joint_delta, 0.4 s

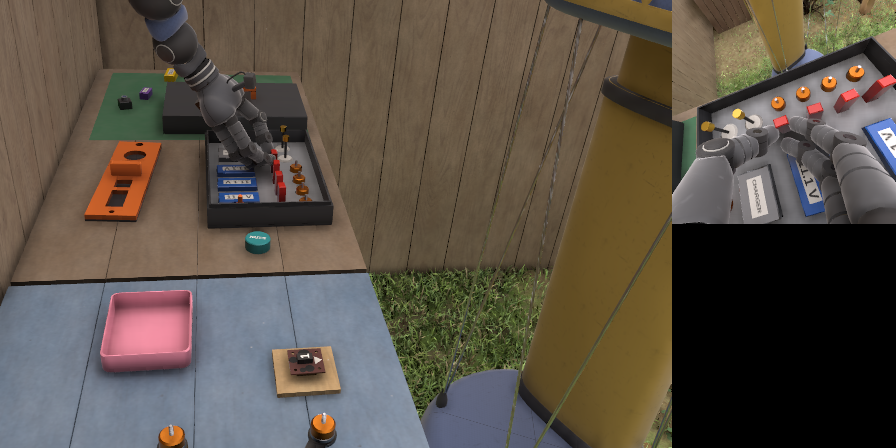R joints 78 54 -118 90 -72 23 79, 519 -428 855, -55 23 -80, 65 72 -23, 7, tips 0 -18 176, 15 15 178, -15 7 177. Torso joints 911. Base. Camera 1038 614 1412, -48 -71 -52, -85 52 7

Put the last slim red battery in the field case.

R500500500500500500500499t500499500i500501500m500501500 B500500500
